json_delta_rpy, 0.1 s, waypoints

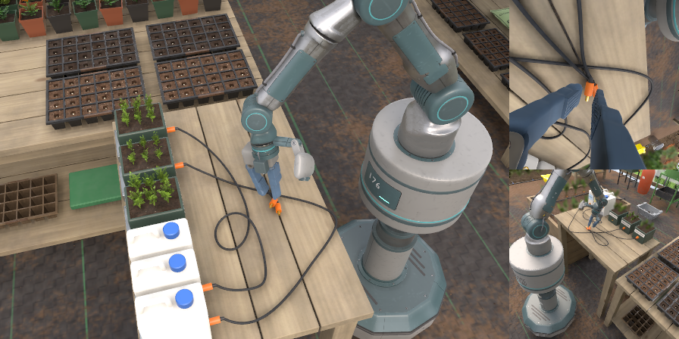R 494 -77 919, -5 28 -96, -55 79 26, 21. Base. Camera 967 598 1973, -34 -56 -76, -86 52 0

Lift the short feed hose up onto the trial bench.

{"arm": {"position": {"x": 5.2, "y": 8.6, "z": -10.0}, "rotation": {"roll": -1.9, "pitch": 0.7, "yaw": 0.9}, "grip": 0.22}, "base": {"forward": 0.5, "left": 0.4, "turn_left": 0.0}}
